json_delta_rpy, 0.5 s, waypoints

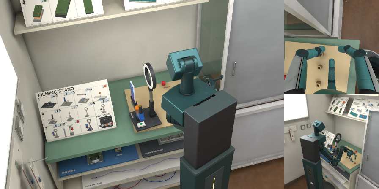R 272 -409 129, 6 -45 -89, -63 67 -38, 41, tips 0 -29 153, 25 15 153, -25 14 153. Base. Camera -764 691 1375, 66 -39 -64, -56 -83 -7

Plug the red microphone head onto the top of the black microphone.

{"arm": {"position": {"x": 188.5, "y": 19.3, "z": -16.4}, "rotation": {"roll": 9.4, "pitch": -2.0, "yaw": 18.7}, "index": {"index_x": 0.0, "index_y": 0.1, "index_z": -0.1}, "middle": {"middle_x": -0.1, "middle_y": 0.1, "middle_z": -0.1}}}
